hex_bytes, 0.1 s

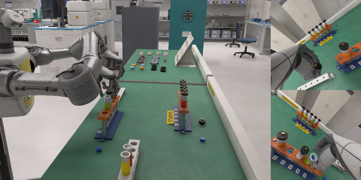R -128 389 1064, 0 100 0, 99 0 -14, 33, tips 15 26 134, 26 75 135, 7 77 135, -11 44 69. L -114 384 1327, 0 100 0, -100 0 6, 24, tips 15 -30 134, 26 -70 135, 7 -70 135, -11 -46 60. Base. Camera 567, 0 33 94, 100 0 0

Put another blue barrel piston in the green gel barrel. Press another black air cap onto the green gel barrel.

7F580E793800800800AA17FF7EB80080081180080081680D80080080081A8027BF800800800EA2800800800800800800800800800800800800800800800
